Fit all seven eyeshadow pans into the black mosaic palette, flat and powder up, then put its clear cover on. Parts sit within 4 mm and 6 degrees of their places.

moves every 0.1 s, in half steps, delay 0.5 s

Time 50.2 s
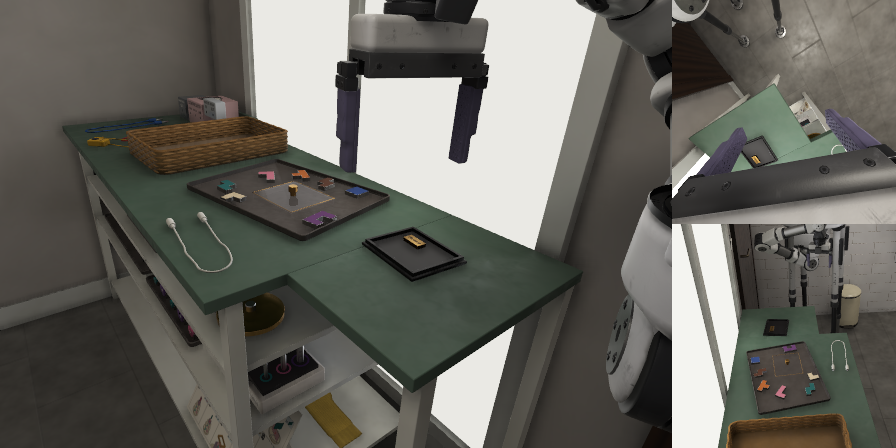C525 R516530351499600500405499469110e599503374

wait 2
B501502499
B502505498
B503508496
B504511495
B505513494
B506516493
B507518491
B508520490
B509522489
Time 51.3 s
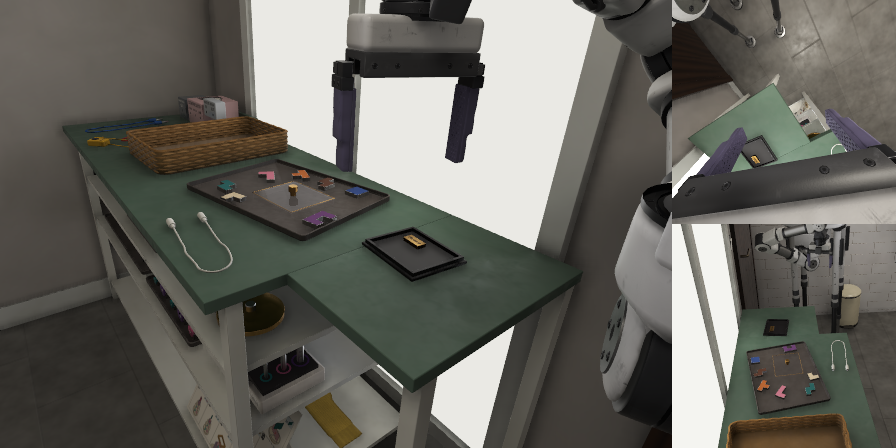C525 R515530352499600500405499469110e597503374

B510525489
B511528488
B512530486
B513531485
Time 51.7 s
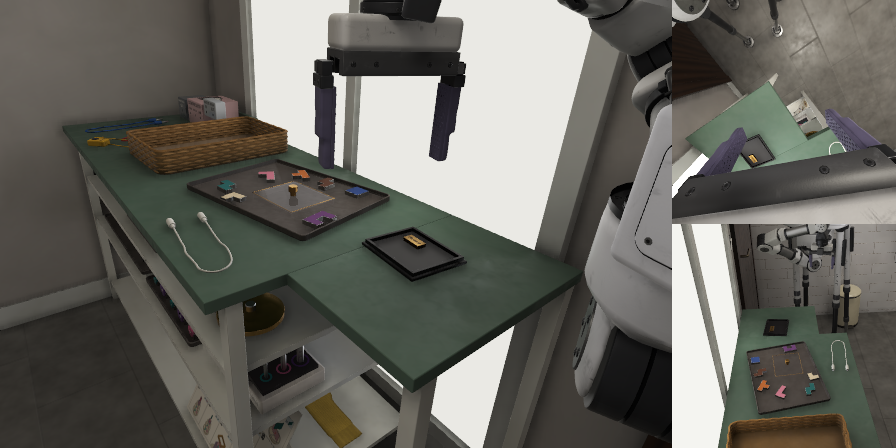C525 R510530354499600500404499471110e592503374

B514533484
B514535484
B515537483
B516538482
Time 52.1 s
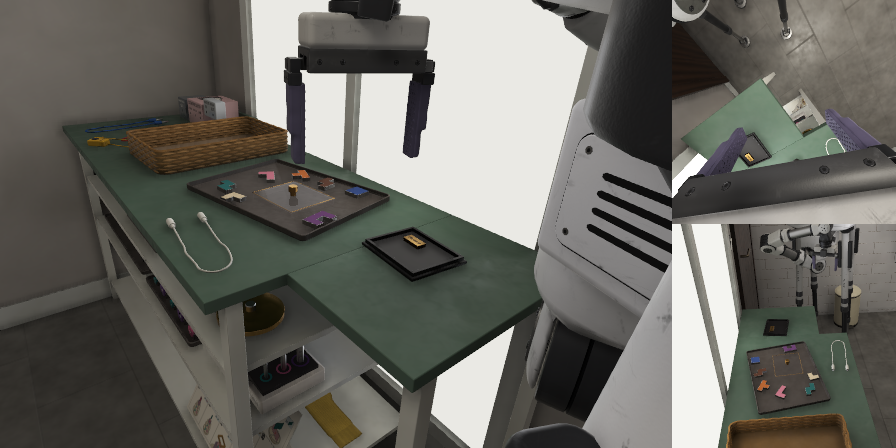C525 R502530357499600500403499475110e585503374

B517540481
B517542480
B517543480
B518544479
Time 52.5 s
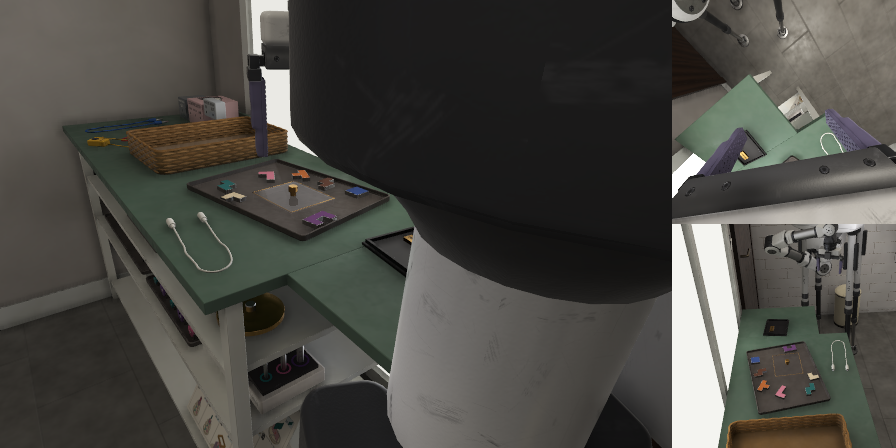C525 R492530362499600500402499479110e575503375

B519545479
B519546478
B519546478
B519547478
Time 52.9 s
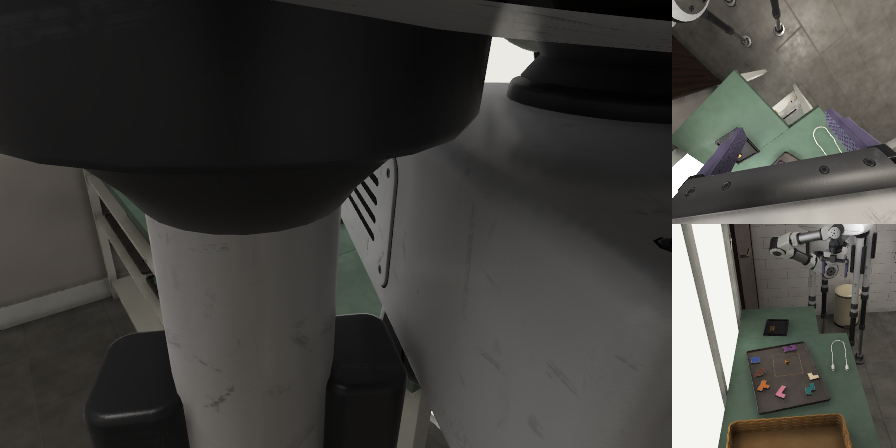C525 R482530367499600500401499484110e567503376

B520548478
B520549477
B520548477
B520548477
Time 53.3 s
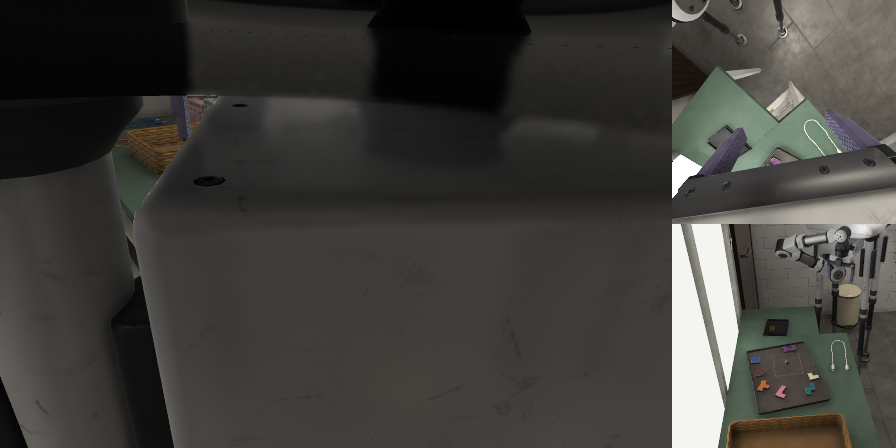C525 R468530375499600500400499491110e552503379

B520548477
B520549477
B520548478
B520547478
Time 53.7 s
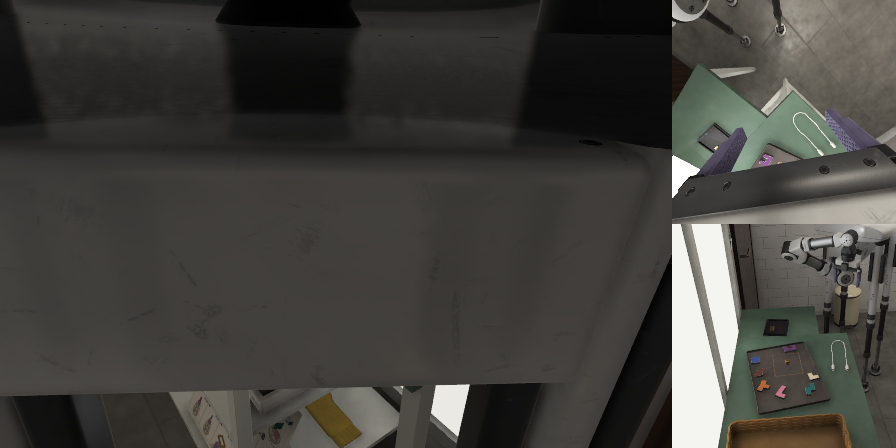C525 R455530384499600500400499497110e539503383

B519547478
B519546478
B518545479
B518544479
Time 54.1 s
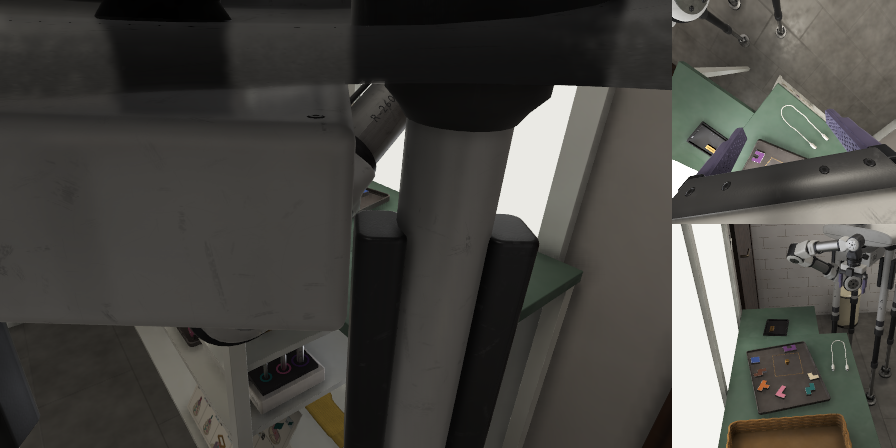C525 R445530393499600500400499503110e530503386

B518543479
B517542480
B517541481
B516539482
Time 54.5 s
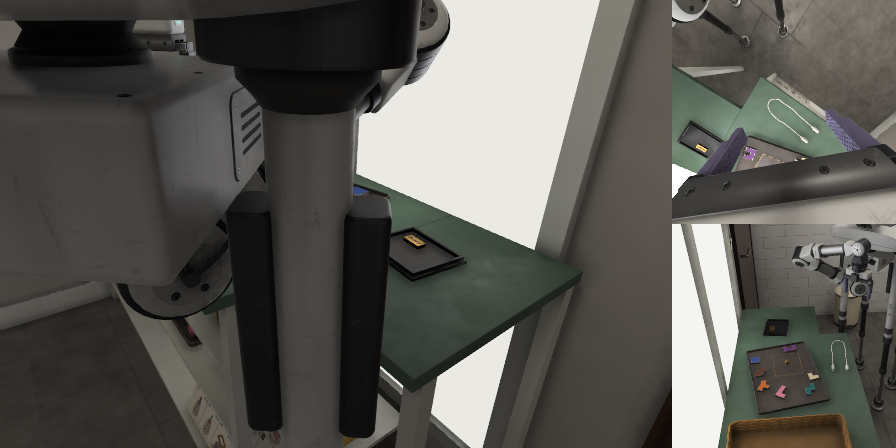C525 R432530404500600500400500510110e515503392

B515537483
B514535484
B514534484
B513532485
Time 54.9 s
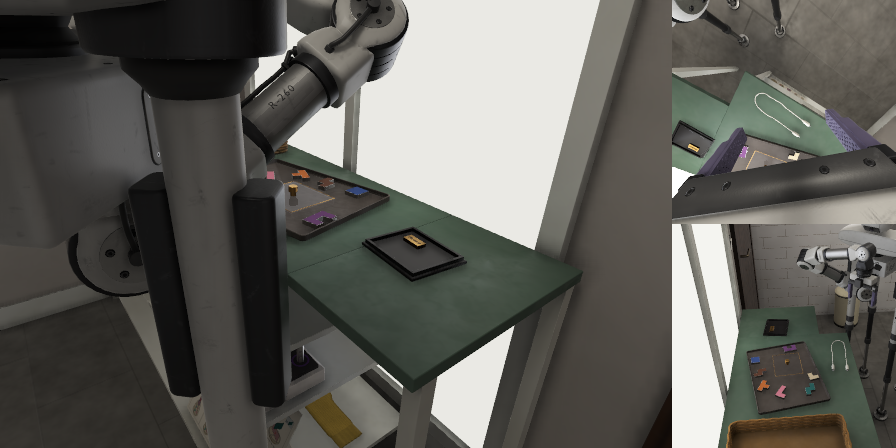C525 R422530414499600500401499516110e505503397

B512530486
B511527487
B510525488
B509523489
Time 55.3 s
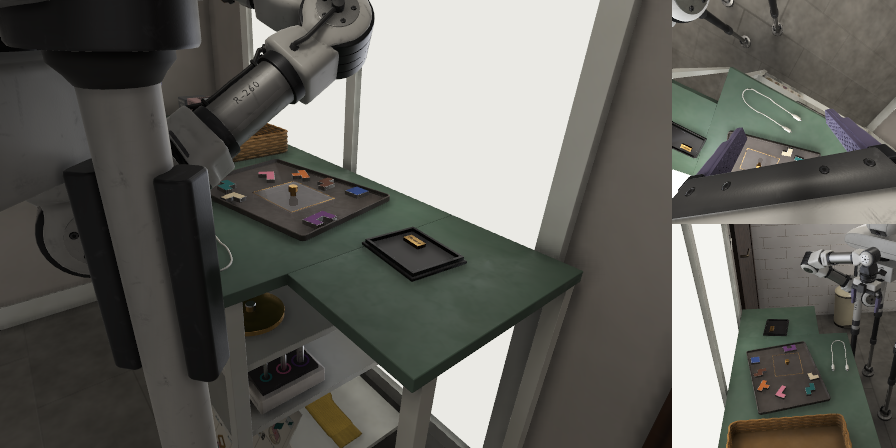C525 R415530422499600500402499520110e498503400

B508521490
B508519491
B507516492
B505514494
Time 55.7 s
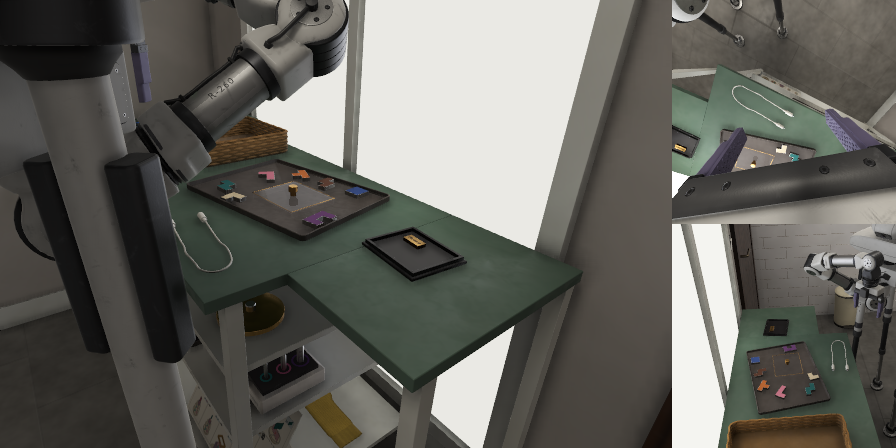C525 R408530430500600500403499524110e489503406

B504511495
B503508496
B502505497
B501503499
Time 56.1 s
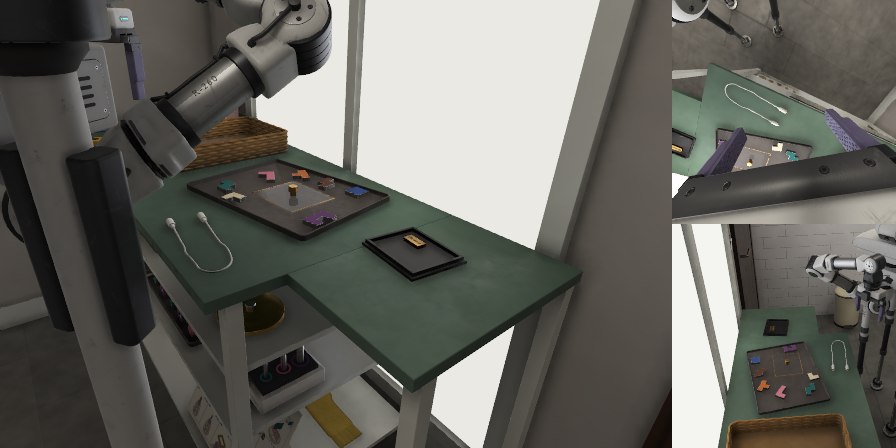C525 R405530435500600500404499527110e485503409

hold
hold
hold
R516506507
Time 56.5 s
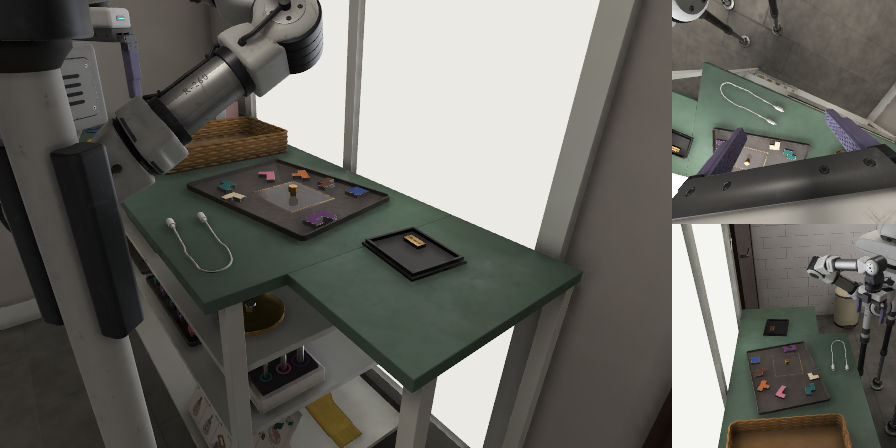C525 R403530438500600500404500528110e483503410

R532514518
R558526533500502500500
R575534544500506500460
R593542554500510500460e543546460
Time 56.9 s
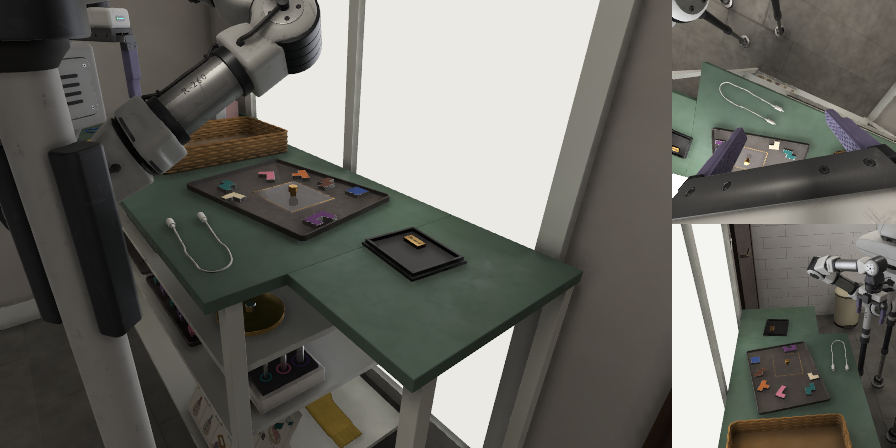C525 R402530438500600500404499528110e483503410

R605546560500514500460e538528439
R610548562500516500460e533526442
R610548562501516499463e523512443
R610548565501516499500e517510455
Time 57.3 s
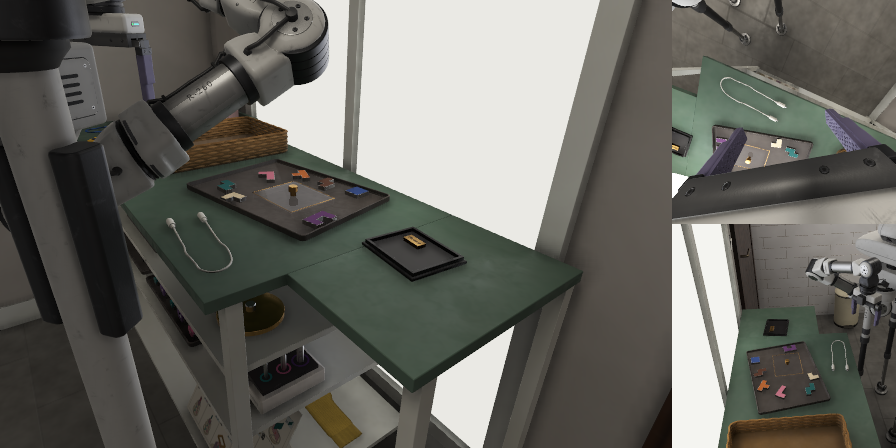C525 R409533442499600500404499529110e486508409

R612548564501518499500e516520473
R610548565501518499500e516534490
R610550565501516499500e510526496
R610548565501516499500e500500497
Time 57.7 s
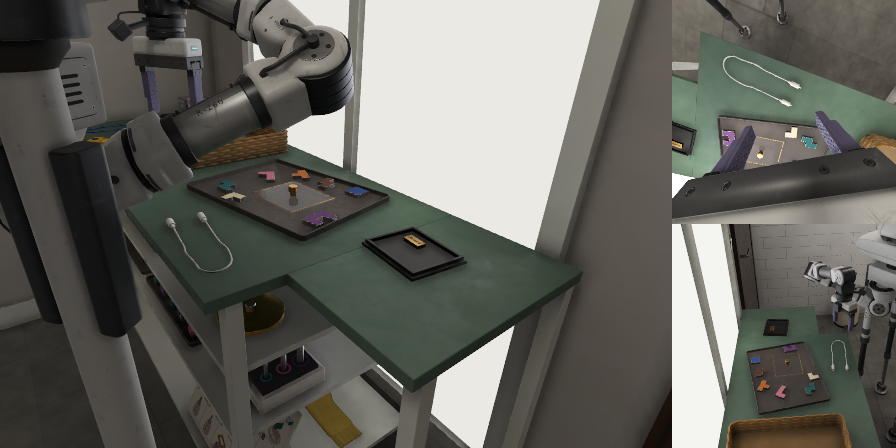C525 R432543455499600500408499538071e496516396

R612548564501518499500e499498504
R612548567501518499500e500512517
R612548567501516499500
R612548567501516499500
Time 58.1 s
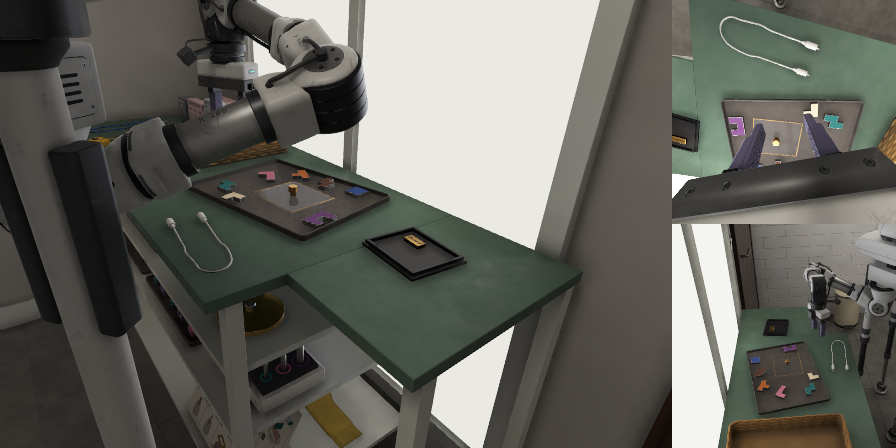C525 R452552466499600500412499548054e498520393

R610548565501516499500
R609550567501516499500
R605552565501516499500
R590554557501512499500
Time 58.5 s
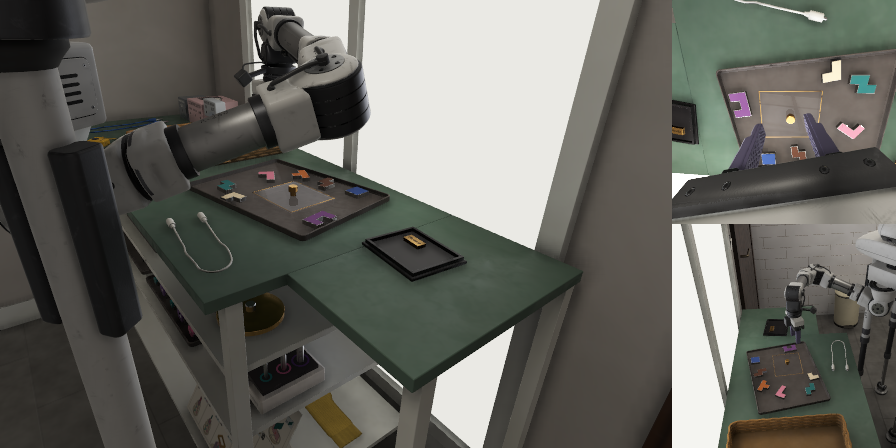C525 R478563481499600500420500559054e498524396

R575554547501508499500
R552550533
R532544521501502499500
R514534511
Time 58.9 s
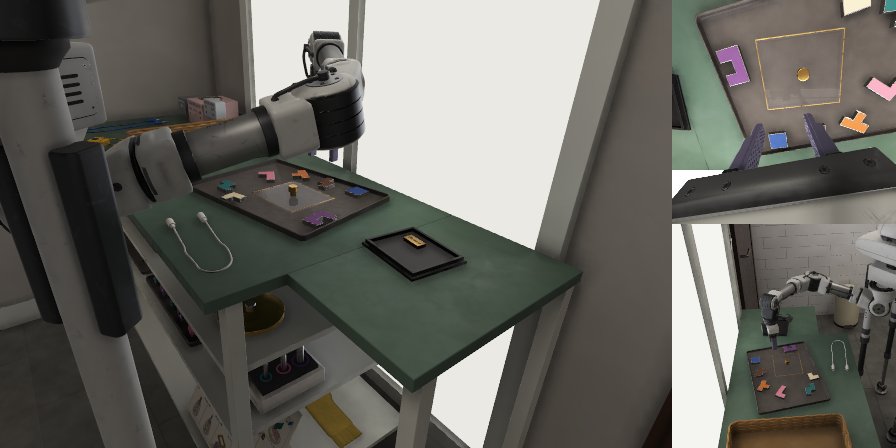C525 R500574493499600499427500568054e497530406

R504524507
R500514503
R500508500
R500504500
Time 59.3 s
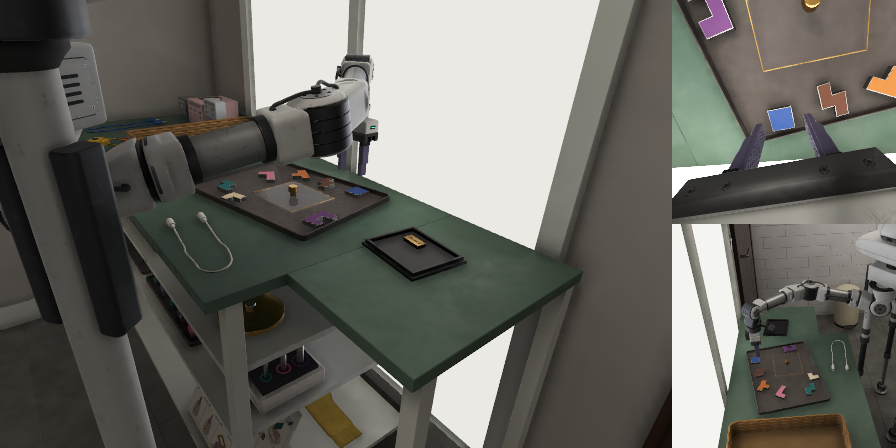C525 R514585501499600499430500572054e494536415

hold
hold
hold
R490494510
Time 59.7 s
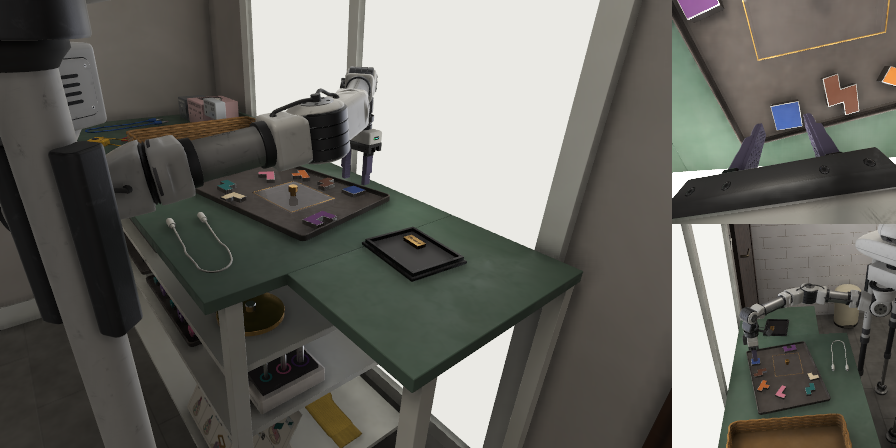C525 R515589502500600500430500572054e494538415

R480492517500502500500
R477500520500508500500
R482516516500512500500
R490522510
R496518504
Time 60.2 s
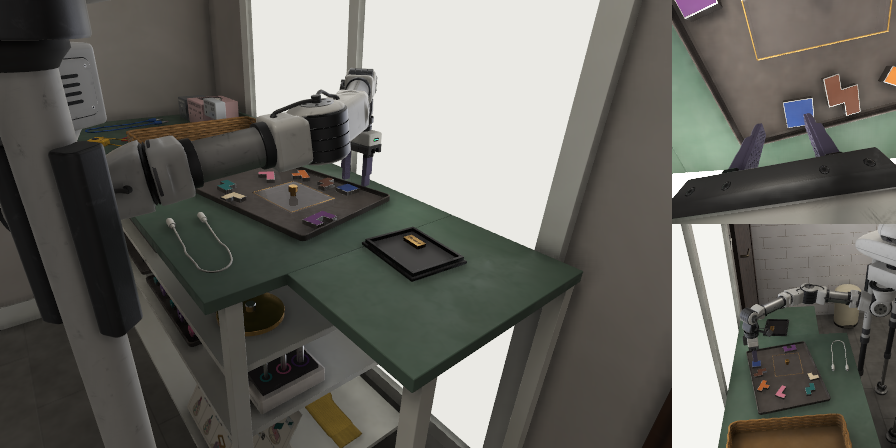C525 R515589503500600500430500572054e494538415

R499512501
R500508500
hold
hold
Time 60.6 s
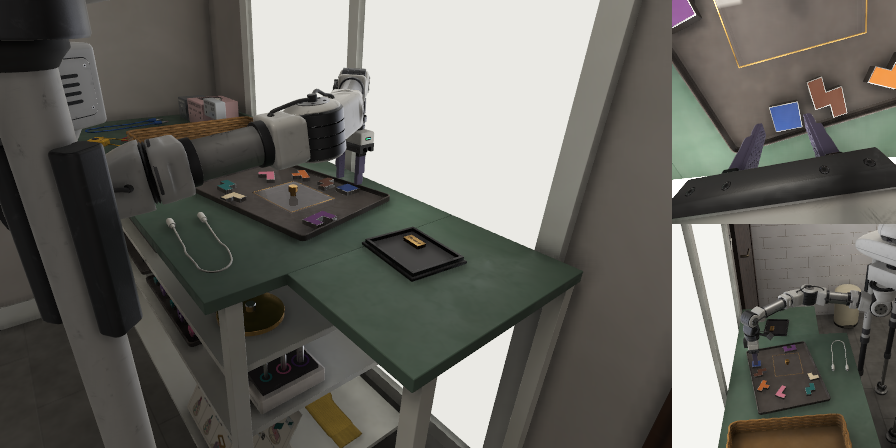C525 R511591506500600500435500576054e492539418

hold
R500508500
R500514500
R500516500
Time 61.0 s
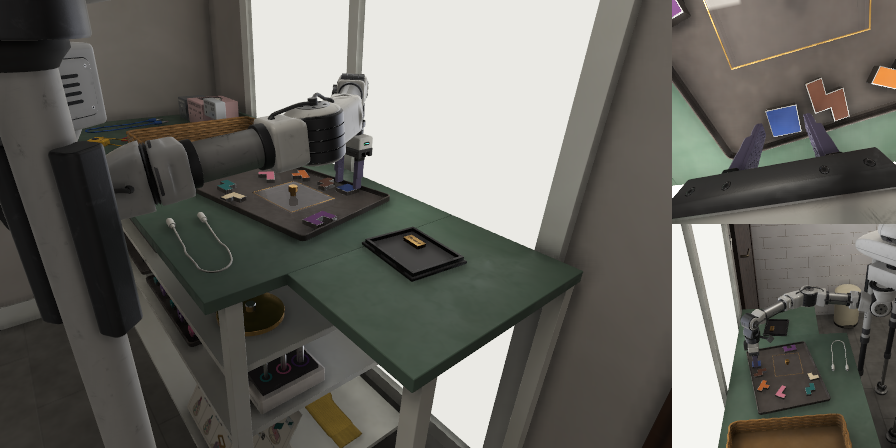C525 R511593506500600500435500576054e492540418

R500514500
hold
hold
hold
R500500500500500500484
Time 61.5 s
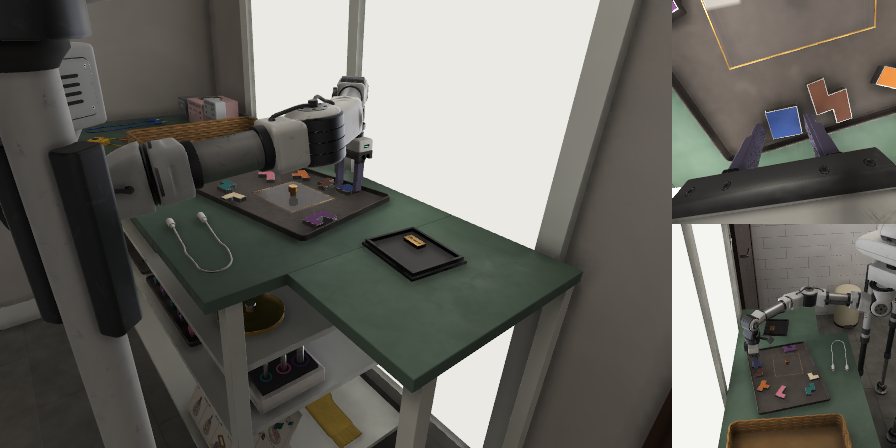C525 R511595506500600500435500576054e493541418

hold
hold
hold
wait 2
R500500500500500500494
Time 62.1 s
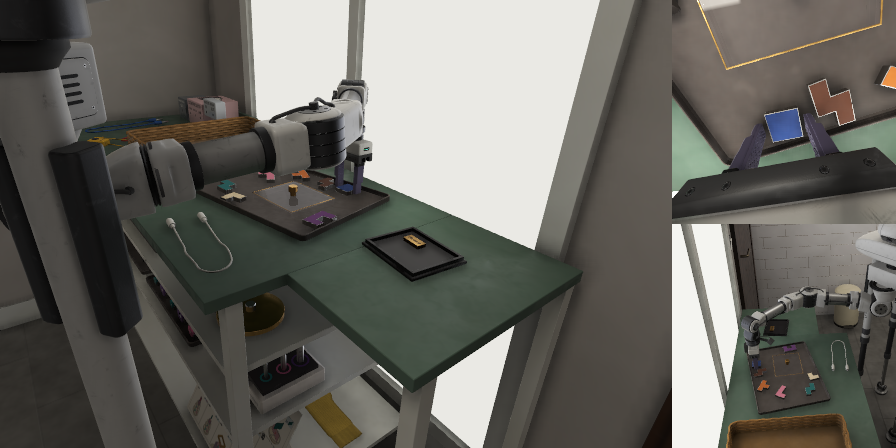C525 R511596506500600500435500576054e493542418

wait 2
R500482500
R500462497500504500500
R503440480500514500500
R509434458500528500500
R516444436500546500500
R517460424500560500500
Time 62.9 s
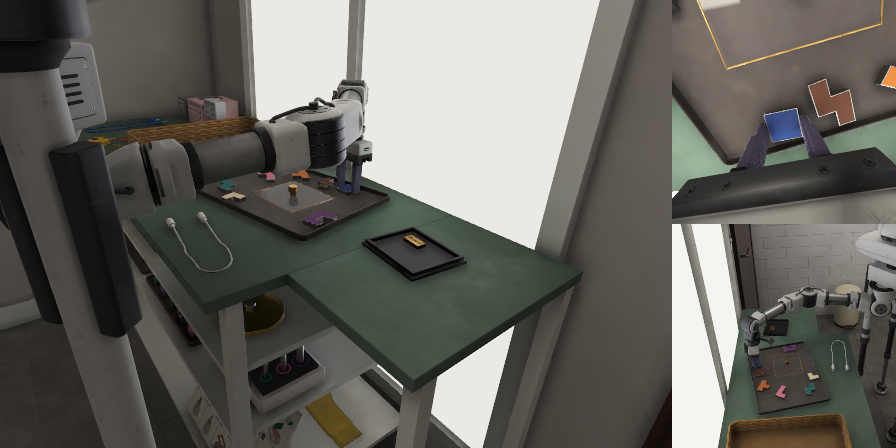C525 R511595506500600500435500576042e493541418

R519478414500566500500
R519488411500566500500
R519496411499566501500
R519498414499566501500
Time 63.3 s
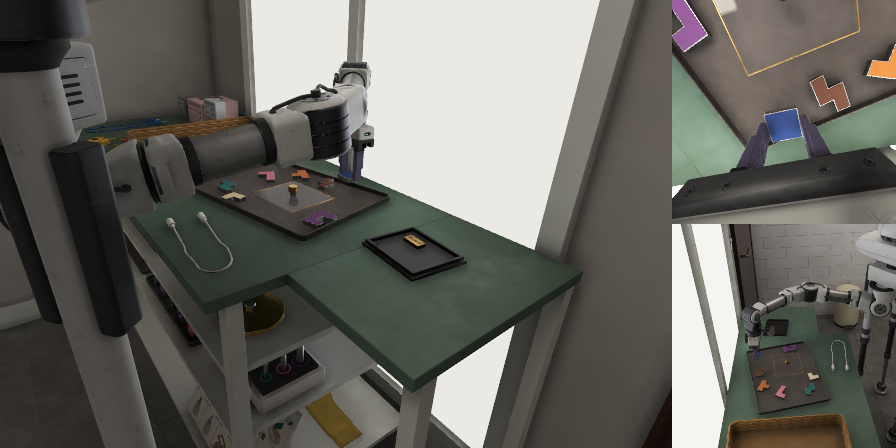C525 R513583499500600500450500587042e496535411

R519500414499568501500
R517500412500568500500
R517500412500566500500
R519500411499566501500
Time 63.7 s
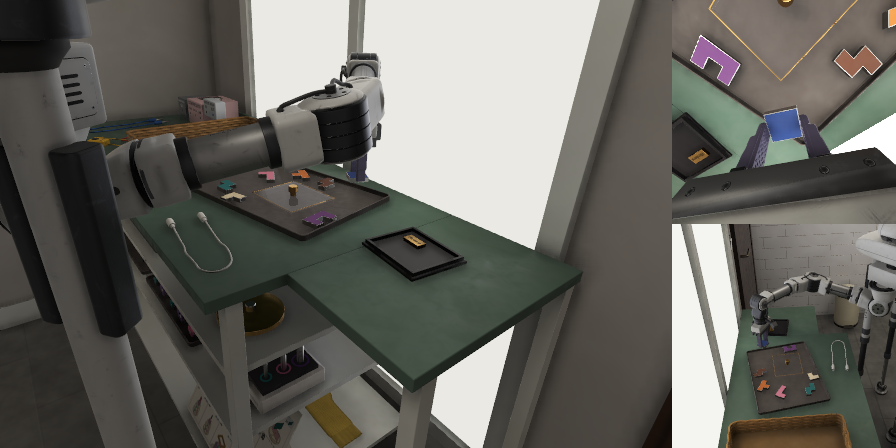C525 R516580483500600501489499599042e500532397

R520502412499566501500
R519506414500566500500
R517510415500560500500
R516516419499550501500
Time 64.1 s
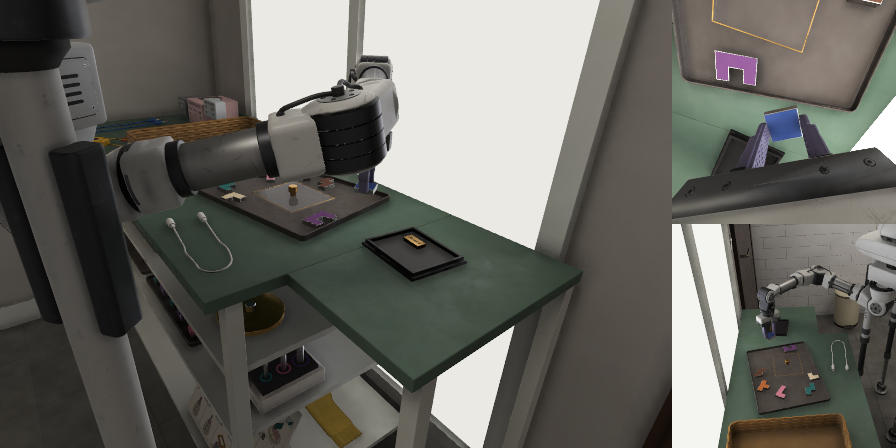C525 R520580463500600501541499591042e503529374

R513524436499532501500
R507528459500516500500
R506524480
R503518492
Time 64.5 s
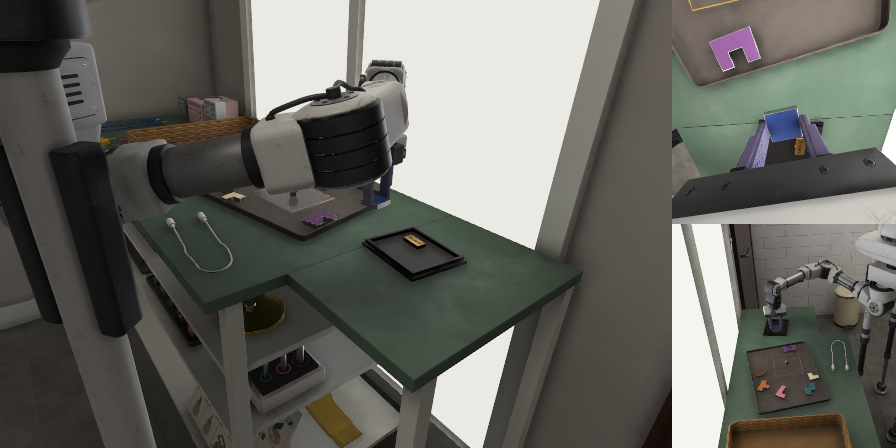C525 R524581445500600501577499564042e501527357

R501514499
R499510501
hold
hold
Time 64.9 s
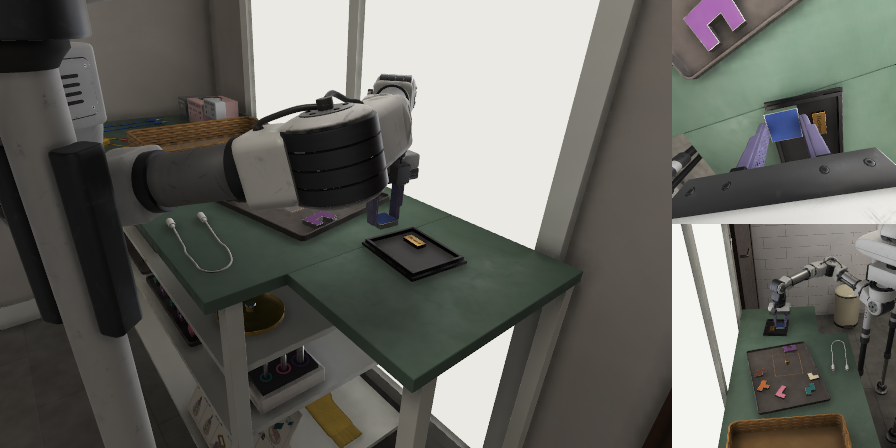C525 R526586435500600500586500551042e499529349

R500500500
hold
hold
R503506497500502500500
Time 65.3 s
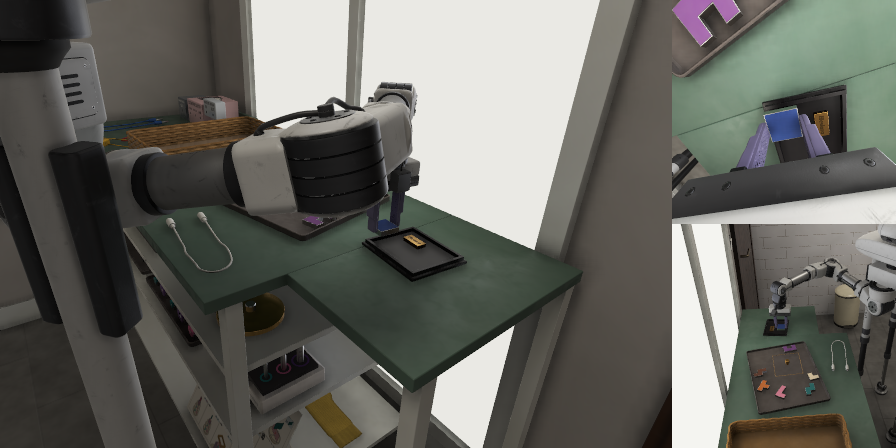C525 R526588435500600500586500551042e500530349

R506514497
R507518496
R507516496
R508514494
R507514496
R503512497
R501508499
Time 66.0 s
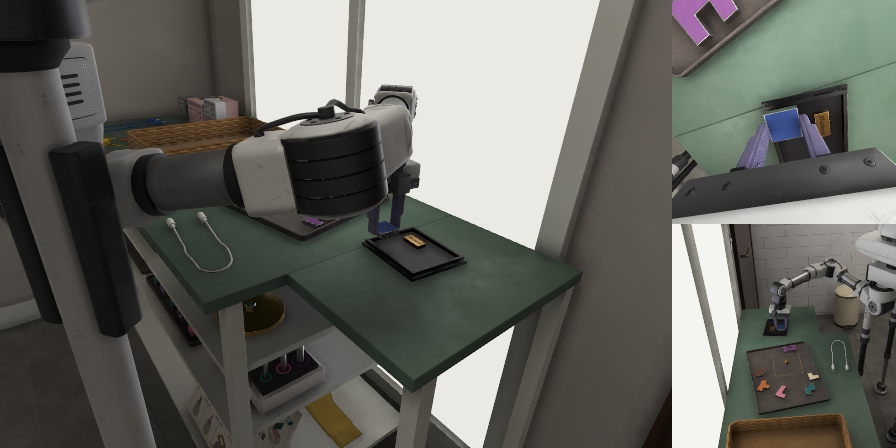C525 R526590435500600500586500550042e500531348

R500506500
R500504500
hold
hold
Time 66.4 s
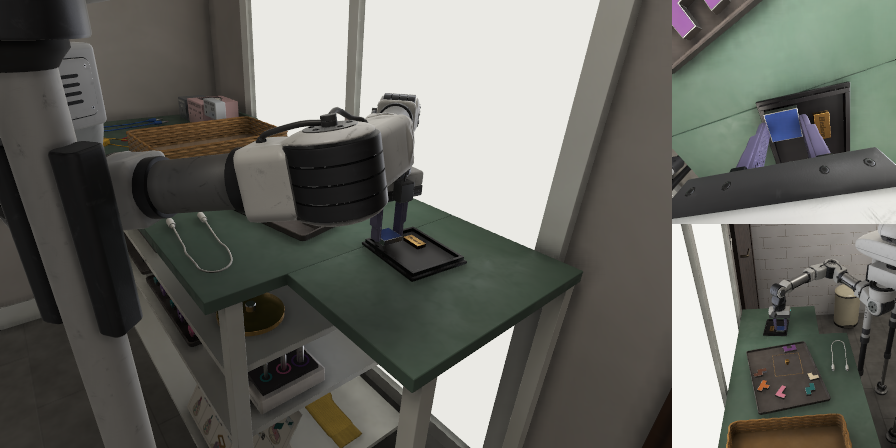C525 R528593434500600500586500550042e500533348

R500500500
hold
hold
R496502501
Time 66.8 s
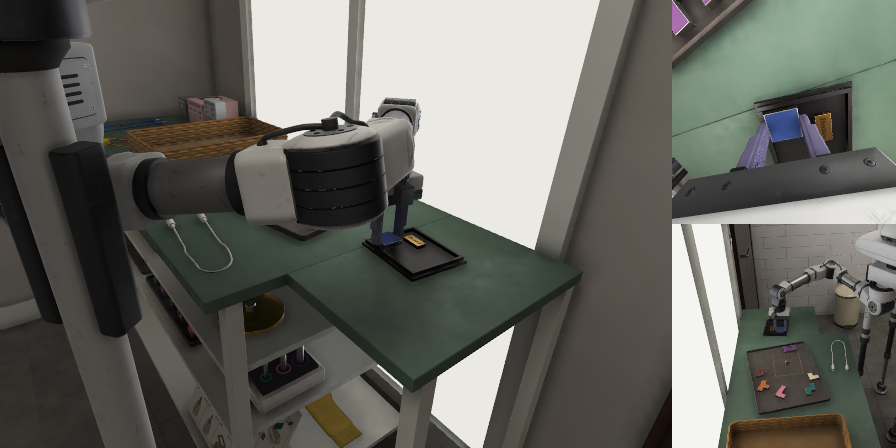C525 R528595434500600500586500550042e500533348

R493504501501500501510
R496504501501500501507
hold
hold
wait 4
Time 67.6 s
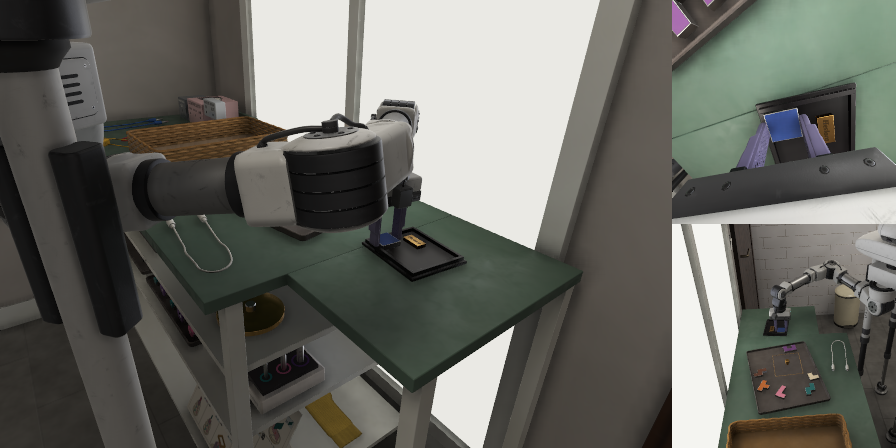C525 R527595434499600501587500550051e500534347

R500482500
R496462504500502500500
R487442521500508500500
R476438544499516499484
R460446576499534499500
R446466599500552500500
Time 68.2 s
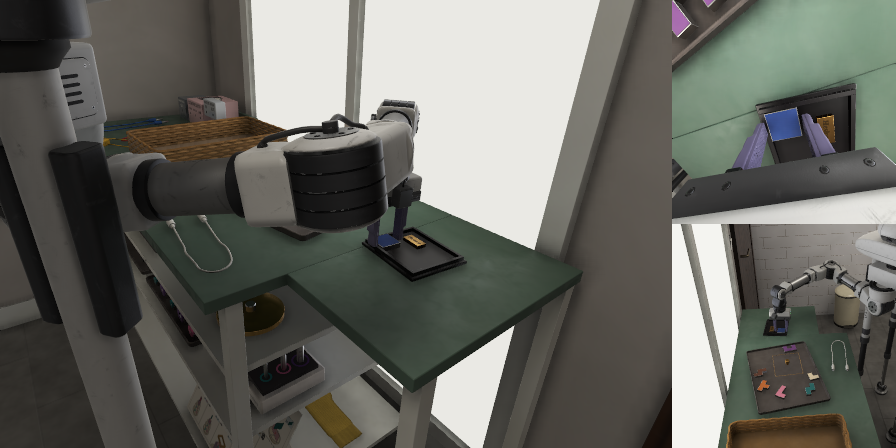C525 R527595434499600501586500550049e500534347

R439484612500562500500
R438494613500566500500
R436498614500566500500
R436500614500568500500
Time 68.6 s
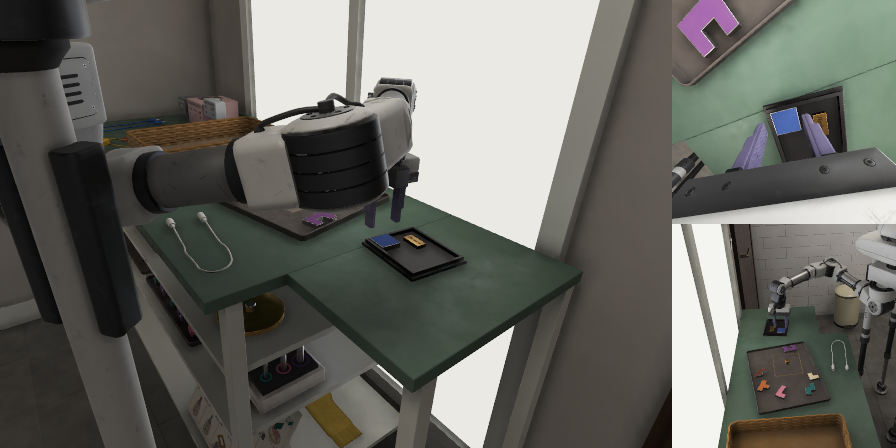C525 R524585438500600501589500545049e500528351

R438502613500568500500
R439500614500568500500
R439500614500568500500
R436500614500568497500
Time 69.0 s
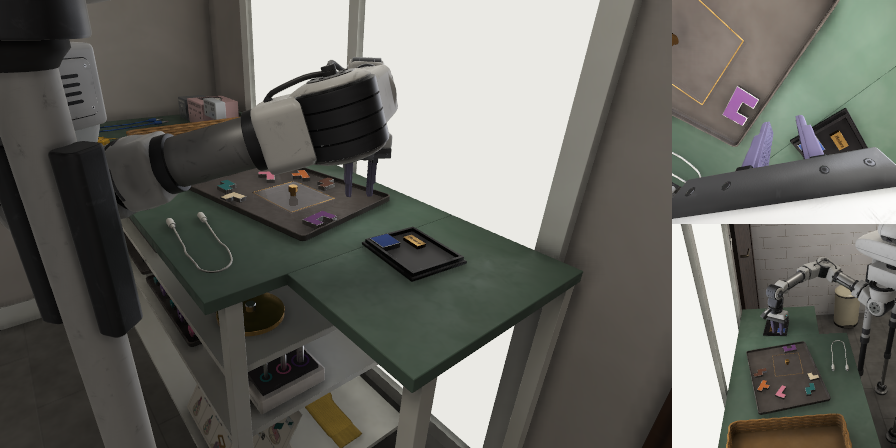C525 R511580463500600501600500500033e501522376

R438500613500568497500
R438500613501566499500
R439506612500566500500
R440514607500562500500
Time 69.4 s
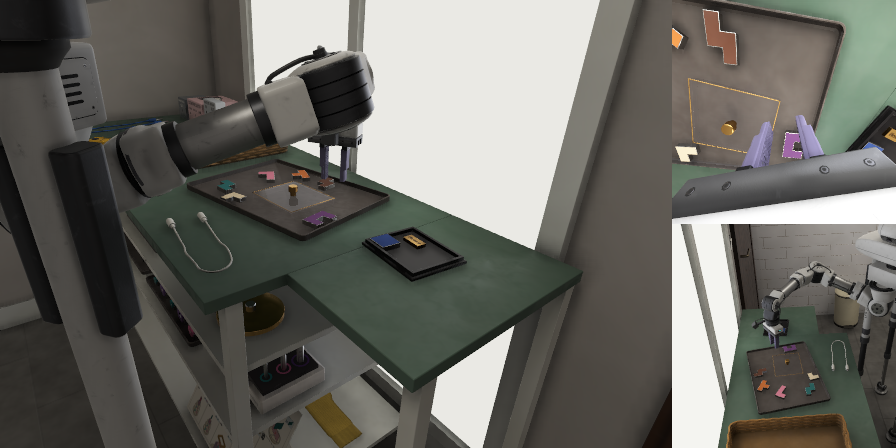C525 R500580484500600500592500460033e498520393

R449526593501548499500
R460536576501532499500
R476542549501518499500
R487542527501508499500
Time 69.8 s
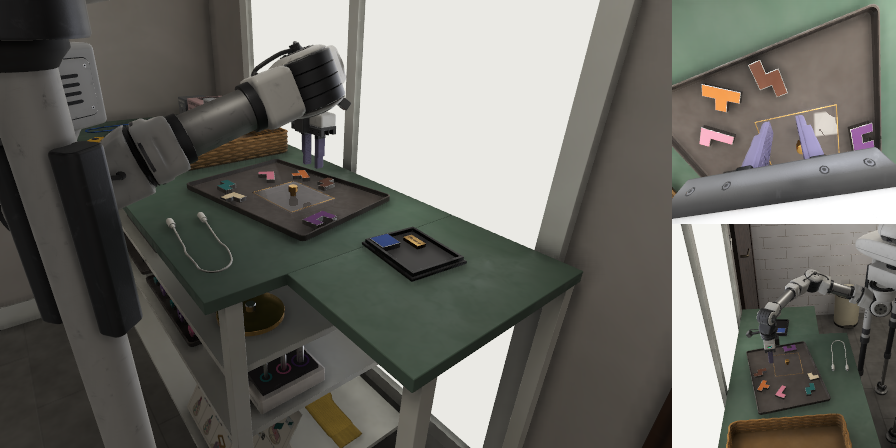C525 R486580510500600500558500419033e485521423

R497534508
R499524501
R501516499
R501508499
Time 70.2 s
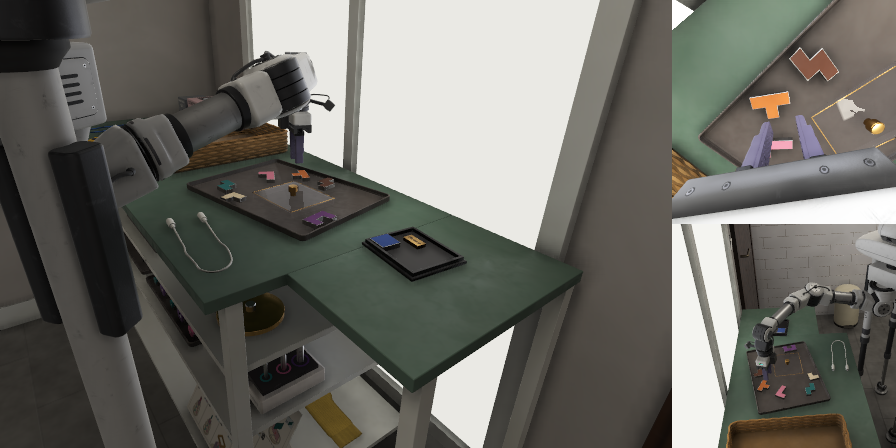C525 R476586528500600499530500405033e473528439

hold
R500500500
hold
hold
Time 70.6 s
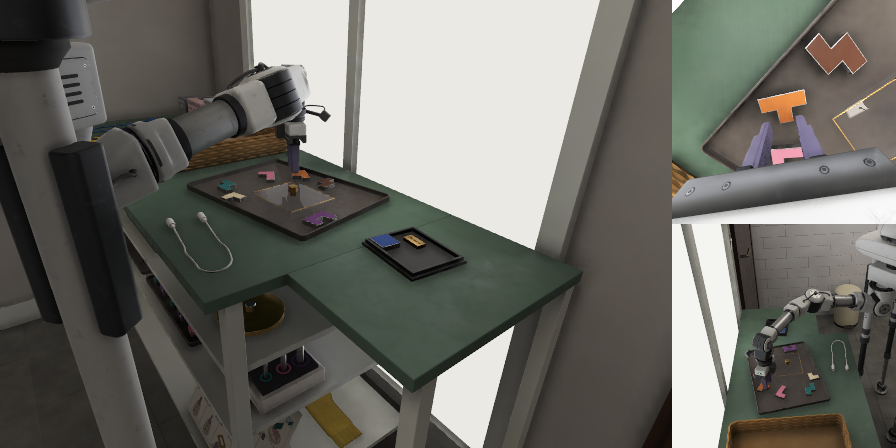C525 R474592530500600500529500404033e473531440

R504506499500502500500
R507512496
R507514496
R503512500
hold
R500504500
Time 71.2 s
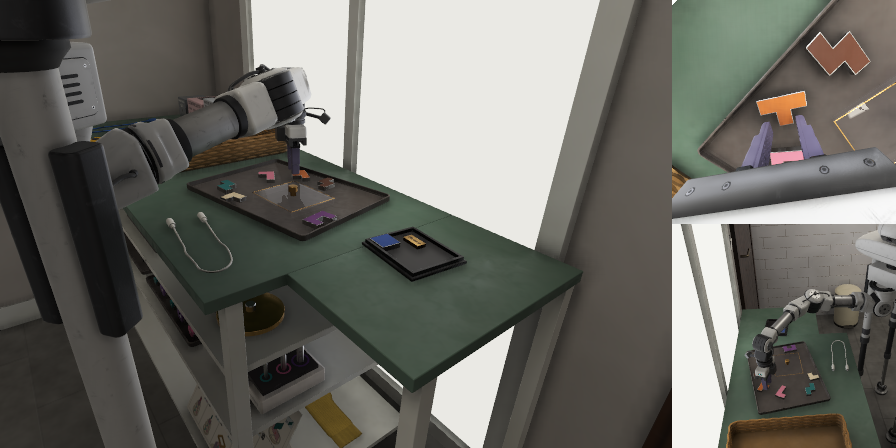C525 R475593530500600500529500404033e473531440

hold
R500500500500500500483
hold
hold
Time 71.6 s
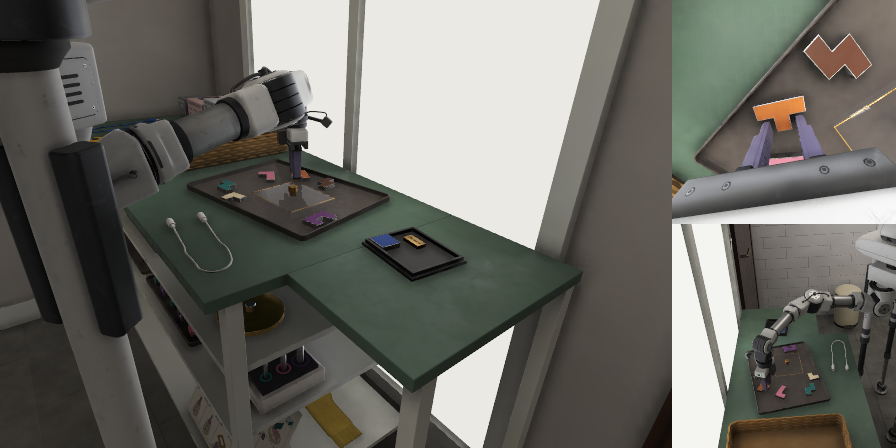C525 R476595530500600500528500404033e474532439

hold
hold
hold
R500500500500500500494
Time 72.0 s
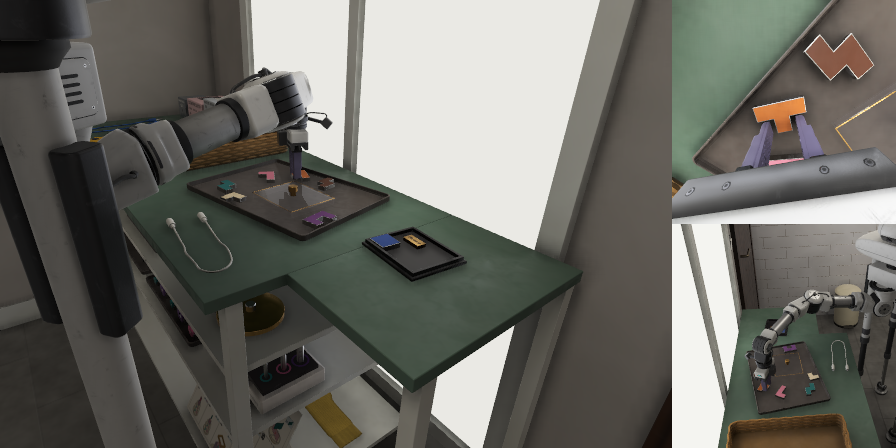C525 R476596530500600500528500404033e474532439

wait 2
R501482499
R503462494
R513440479500490500500
R524434459500476500500
R537446441499458501500
R541464428499444501500
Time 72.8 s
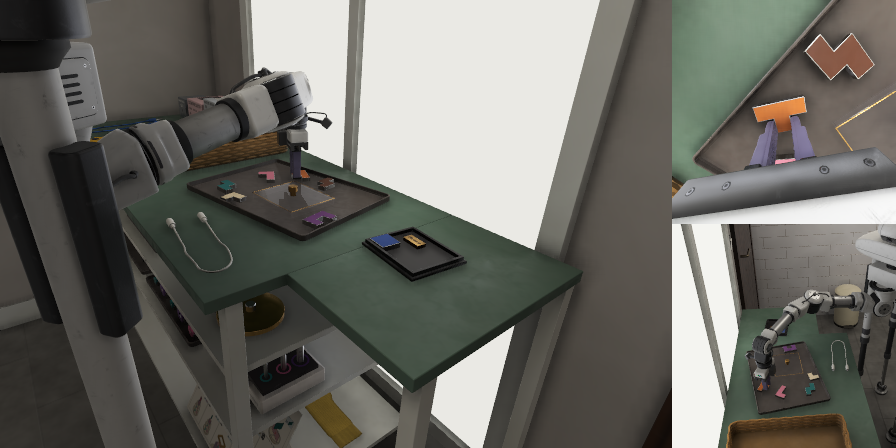C525 R476595530500600500528500404020e474532439

R543482427499434501500
R540490429499432501500
R538496434499432501500
R538498434500434500500
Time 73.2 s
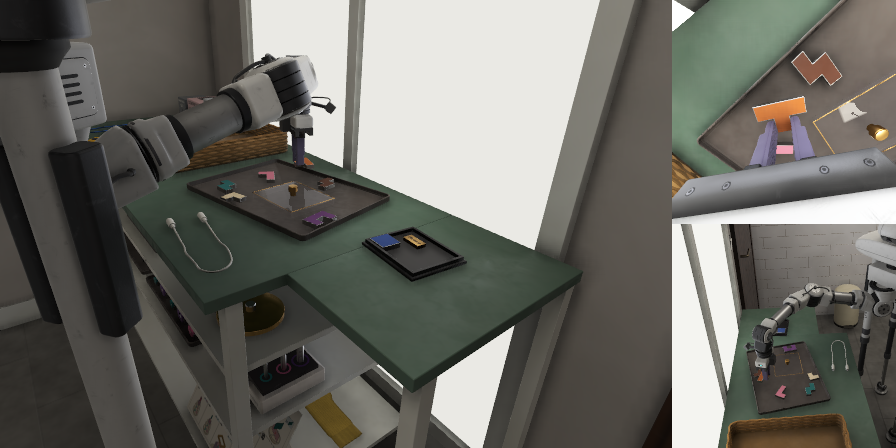C525 R479584524501600500538500408020e476526435

R541500434500434500500
R538500434499432501500
R538500434499432501500
R538500434500432500500
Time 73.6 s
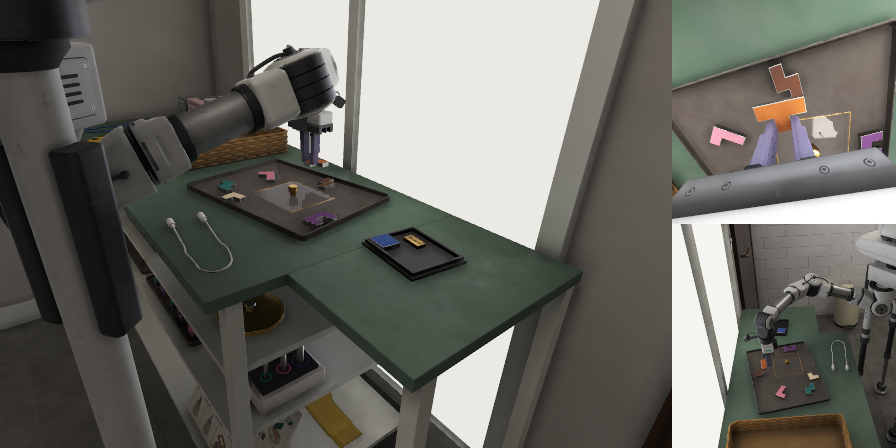C525 R487580509500600500576500435020e486522421

R540500435501432501500
R537500435499432501500
R537500435499434501500
R538500434500434500500
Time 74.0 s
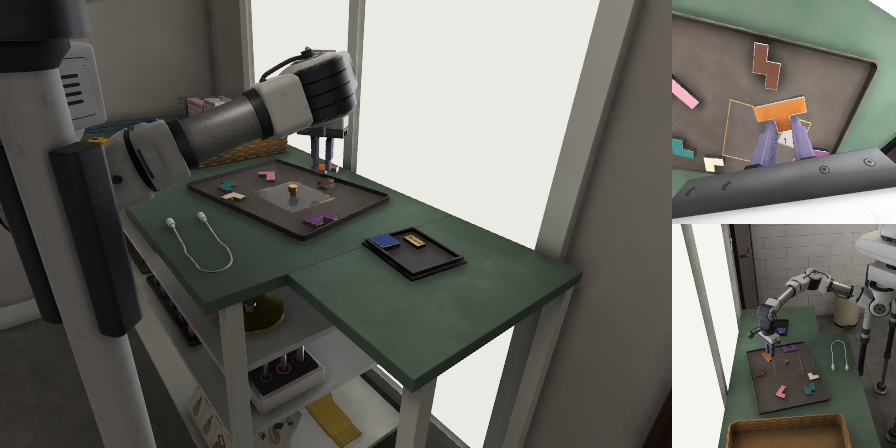C525 R495580496500600500597500477020e494522407

R541500434500432500500
R538500434500432500500
R537500435499432501500
R540500435499432501500
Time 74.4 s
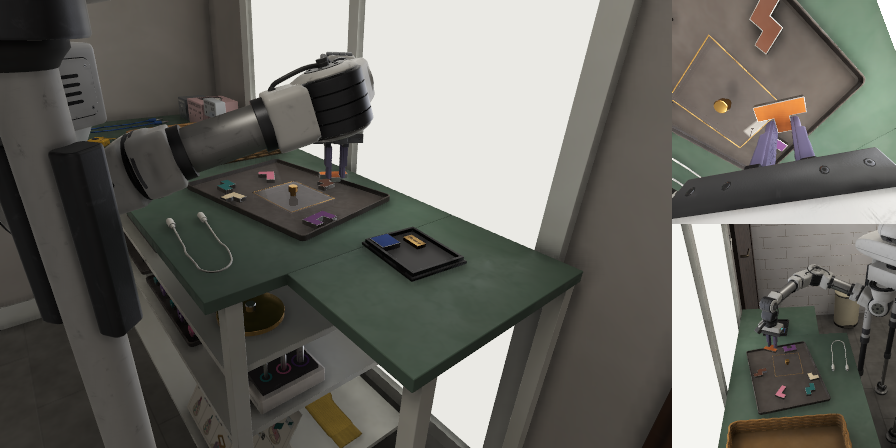C525 R503580482500600500597500525020e499523393

R540500435500432500500
R538500434500432500500
R538500434500432500500
R538500434500432500500
